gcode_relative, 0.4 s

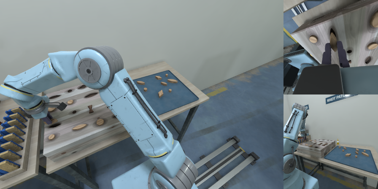R 478 376 152, 0 1 -100, 99 -10 0, 15. Base. Camera 13 148 629, 63 -32 -71, -45 -89 0

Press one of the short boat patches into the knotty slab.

G91 G1 X-0.2 Y-2.0 Z-17.9 A7.4 B-0.9 C0.5 S0.0
